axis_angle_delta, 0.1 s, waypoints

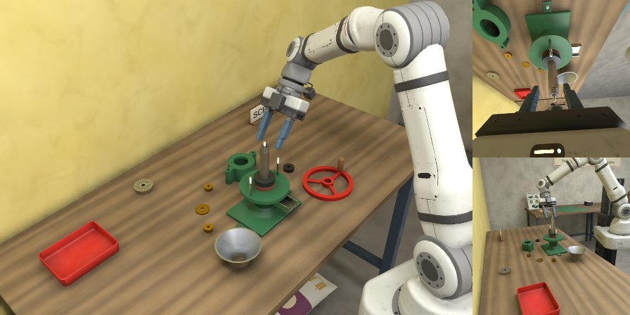R 144 -499 1038, 54 20 -82, -34 94 1, 48. Base. Camera 644 321 1709, -35 -72 -60, -88 46 -3

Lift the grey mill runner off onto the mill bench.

position: 2.3 1.3 -3.3; rotation: 0.49 0.86 -0.12 0.3
base: 0.1 0.0 0.0
